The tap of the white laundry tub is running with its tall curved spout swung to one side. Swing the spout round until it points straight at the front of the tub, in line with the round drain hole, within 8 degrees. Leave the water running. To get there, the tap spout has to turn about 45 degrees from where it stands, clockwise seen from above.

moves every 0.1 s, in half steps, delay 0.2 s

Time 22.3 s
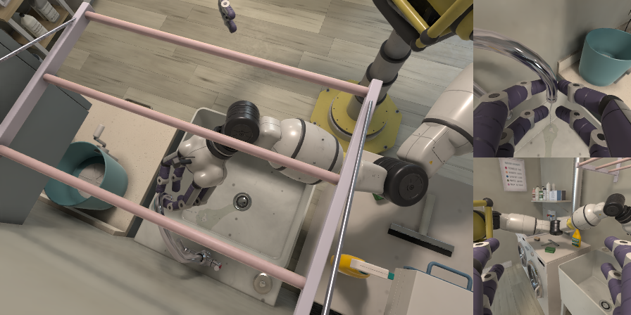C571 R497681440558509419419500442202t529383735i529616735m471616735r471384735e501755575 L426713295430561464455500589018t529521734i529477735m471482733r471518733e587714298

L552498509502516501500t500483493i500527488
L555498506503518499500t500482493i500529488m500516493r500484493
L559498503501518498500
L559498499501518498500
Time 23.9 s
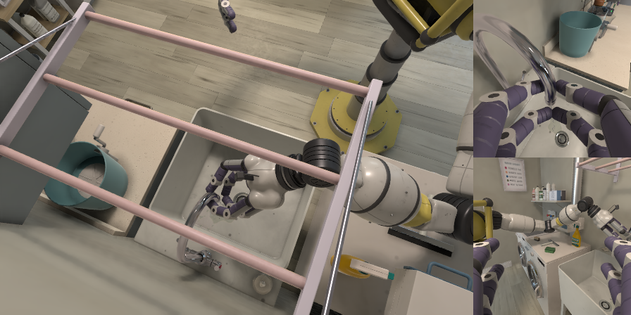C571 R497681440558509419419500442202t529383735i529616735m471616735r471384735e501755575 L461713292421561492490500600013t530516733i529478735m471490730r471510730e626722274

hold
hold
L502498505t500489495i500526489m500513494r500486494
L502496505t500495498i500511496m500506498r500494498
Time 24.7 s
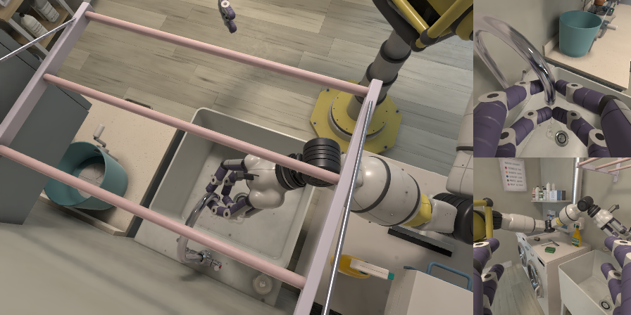C571 R497681440558509419419500442202t529383735i529616735m471616735r471384735e501755575 L461713293421561492490500600017t530517733i529474736m471489731r471512731e626721274

L513494502t500526501i500476497m500469503r500530503
L526494502t500528502i500463497m500463504r500538504
L547492504t500527500i500474499m500467502r500533502
L569488506t500517500i500488500
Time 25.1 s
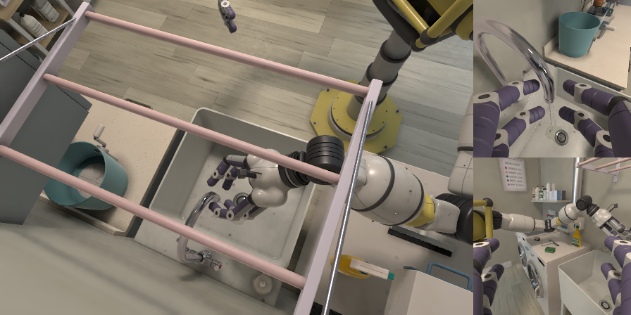C571 R497681440558509419419500442202t529383735i529616735m471616735r471384735e501755575 L465711293421561492490500600067t530543734i529451734m471461734r471539734e628721272

L586484508i500500501
L592484509m500496500r500504500
L588486509
L577488508502502496500
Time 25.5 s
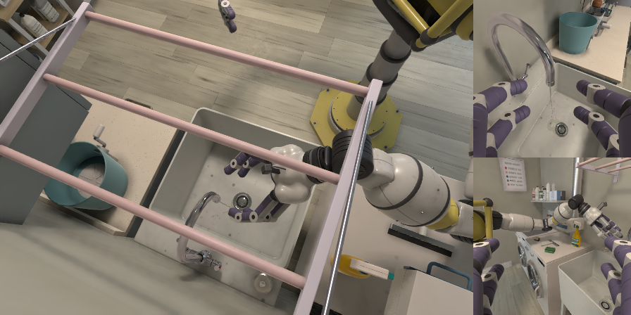C571 R497681440558509419418500442202t529383735i529616735m471616735r471384735e501755575 L482708295420560491490501599095t530560734i529439734m471441734r471559734e642720267

L560492506
L539494502
L518498500
hold
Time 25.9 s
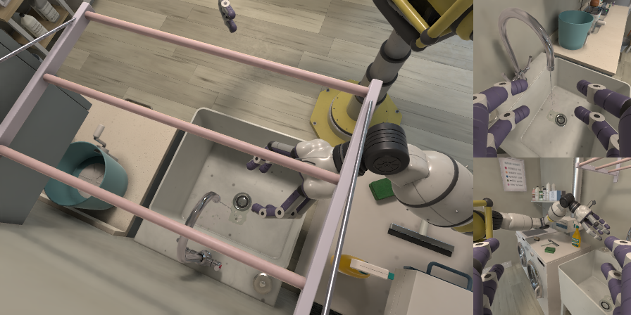C571 R497681440558509419418500442202t529383735i529616735m471616735r471384735e501755575 L495706296421560492490500599095t530560734i529440734m471440734r471560734e654718264

hold
hold
hold
hold
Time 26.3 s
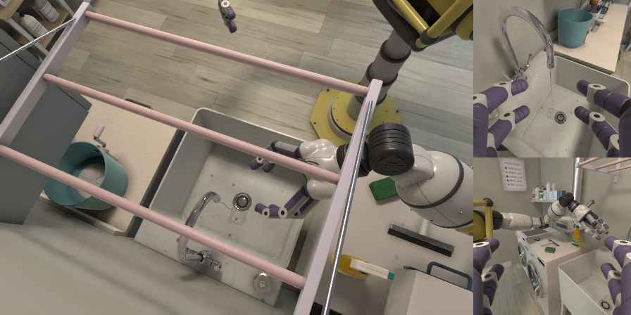C571 R497681440558509419419500442202t529383735i529616735m471616735r471384735e501755575 L495706296421561492490500600095t530560734i529440734m471440734r471560734e654717264

hold
hold
hold
hold
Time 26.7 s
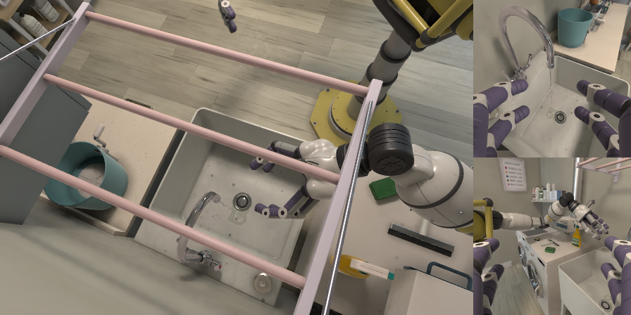C571 R497681440558509419419500442202t529383735i529616735m471616735r471384735e501755575 L496706296421561492490500600095t530560734i529440734m471440734r471560734e654717264

hold
hold
hold
hold
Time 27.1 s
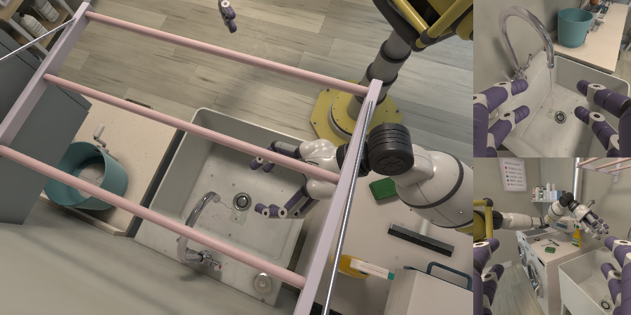C571 R497681440558509419419500442202t529383735i529616735m471616735r471384735e501755575 L496706296421561492490500600095t530560734i529440734m471440734r471560734e654717264

hold
hold
hold
hold
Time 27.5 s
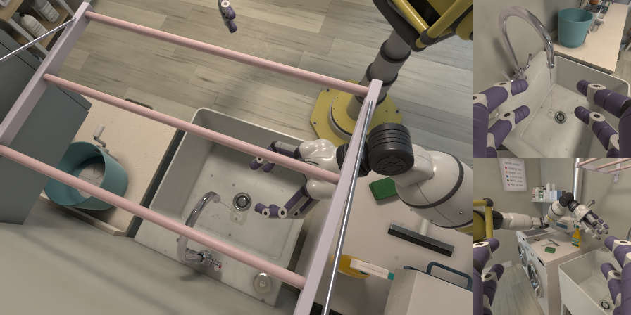C571 R497681440558509419419500442202t529383735i529616735m471616735r471384735e501755575 L496706296421561492490500600095t530560734i529440734m471440734r471560734e654717264

hold
hold
hold
hold
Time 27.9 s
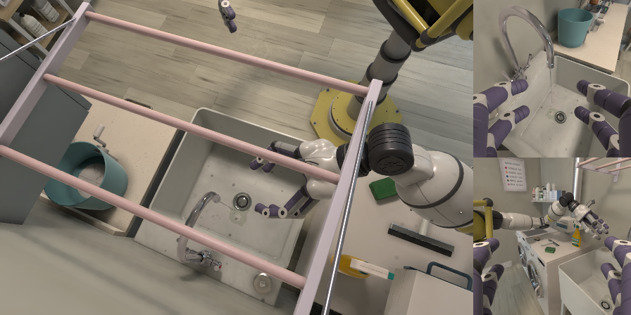C571 R497681440558509419419500442202t529383735i529616735m471616735r471384735e501755575 L496706296421561492490500600095t530560734i529440734m471440734r471560734e654717264

hold
hold
hold
hold
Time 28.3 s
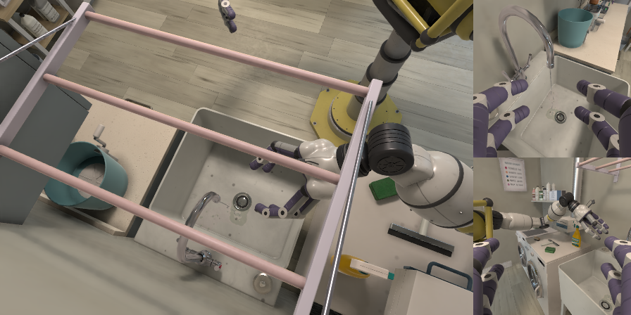C571 R497681440558509419419500442202t529383735i529616735m471616735r471384735e501755575 L496706296421561492490500600095t530560734i529440734m471440734r471560734e654717264

hold
hold
hold
hold
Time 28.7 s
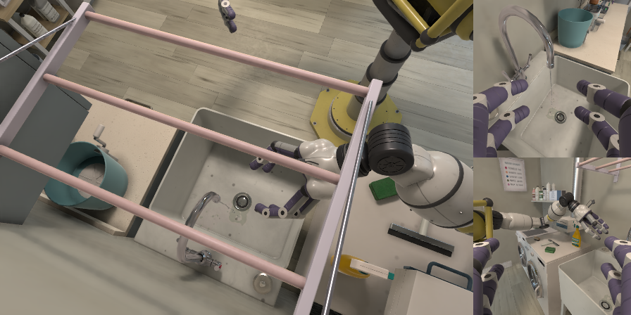C571 R497681440558509419419500442202t529383735i529616735m471616735r471384735e501755575 L496706296421561492490500600095t530560734i529440734m471440734r471560734e654717264

hold
hold
hold
hold
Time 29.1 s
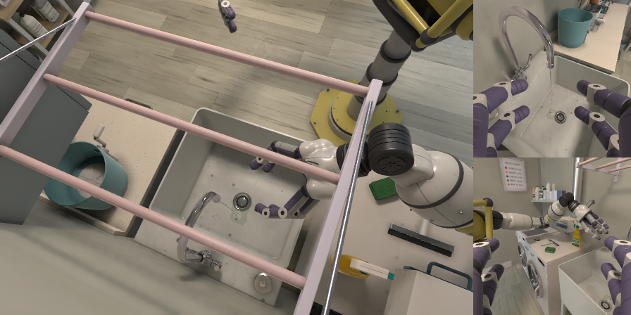C571 R497681440558509419419500442202t529383735i529616735m471616735r471384735e501755575 L496706296421561492490500600095t530560734i529440734m471440734r471560734e654717264

hold
hold
hold
hold
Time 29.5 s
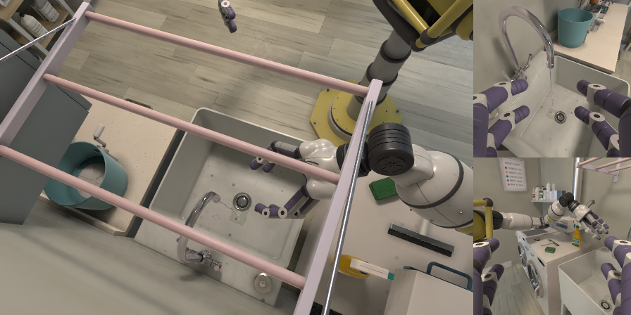C571 R497681440558509419419500442202t529383735i529616735m471616735r471384735e501755575 L496706296421561492490500600095t530560734i529440734m471440734r471560734e654717264

hold
hold
hold
hold
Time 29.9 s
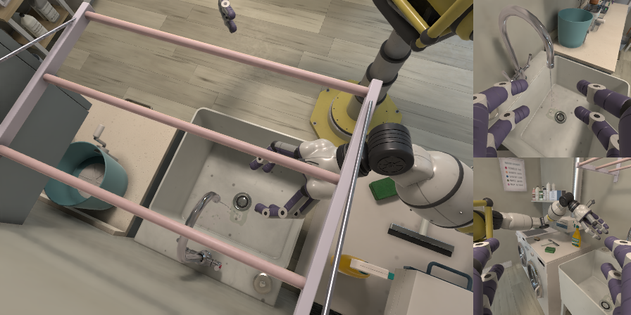C571 R497681440558509419419500442202t529383735i529616735m471616735r471384735e501755575 L496706296421561492490500600095t530560734i529440734m471440734r471560734e654717264

hold
hold
hold
hold
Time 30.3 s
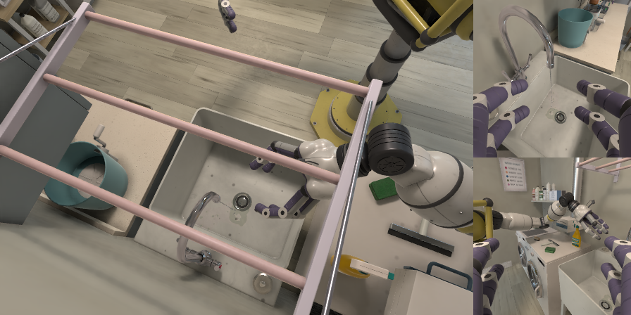C571 R497681440558509419419500442202t529383735i529616735m471616735r471384735e501755575 L496706296421561492490500600095t530560734i529440734m471440734r471560734e654717264

hold
hold
hold
hold
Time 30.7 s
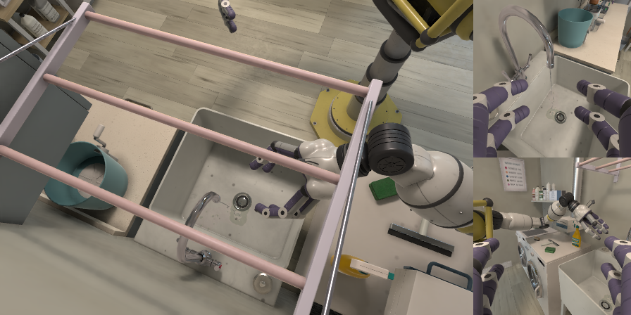C571 R497681440558509419419500442202t529383735i529616735m471616735r471384735e501755575 L496706296421561492490500600095t530560734i529440734m471440734r471560734e654717264

hold
hold
hold
hold
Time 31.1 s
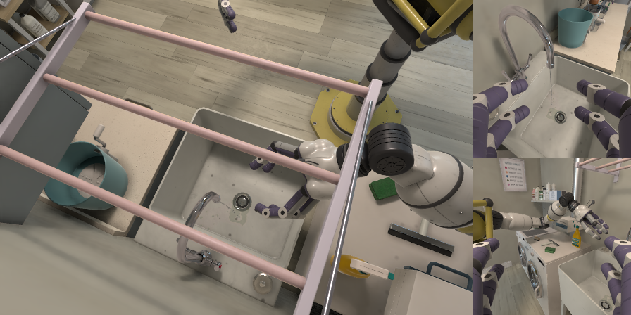C571 R497681440558509419419500442202t529383735i529616735m471616735r471384735e501755575 L496706296421561492490500600095t530560734i529440734m471440734r471560734e654717264

hold
hold
hold
hold
